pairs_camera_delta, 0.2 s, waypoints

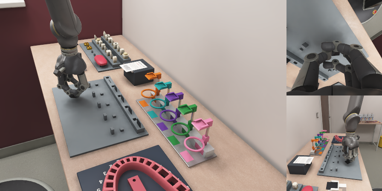R -281 -12 983, -4 83 56, -94 -22 25, 6, tips 0 -7 174, 30 -21 141, 0 22 183, -30 -21 141. Base. Camera 1463, 4 -83 -56

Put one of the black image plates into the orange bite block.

position x=+1 y=-15 z=-11 rotation rx=-0.1 ry=+0.0 rz=+0.1 grip=-6 thumb thumb_x=+0 thumb_y=+16 thumb_z=-9 index index_x=+0 index_y=+0 index_z=+1 middle middle_x=+0 middle_y=-28 middle_z=-11 ring ring_x=+0 ring_y=+0 ring_z=+0 | base forward=+0 left=+0 turn_left=+0.0
